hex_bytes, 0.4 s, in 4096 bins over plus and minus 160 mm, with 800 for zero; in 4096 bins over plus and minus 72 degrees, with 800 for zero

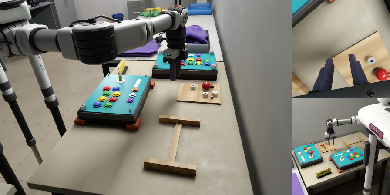R 90 389 784, -1 100 -1, 55 1 83, 30. Base. Camera 480, -4 52 85, 100 7 0

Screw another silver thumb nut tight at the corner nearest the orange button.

641AA78B2800800800BB1800800800
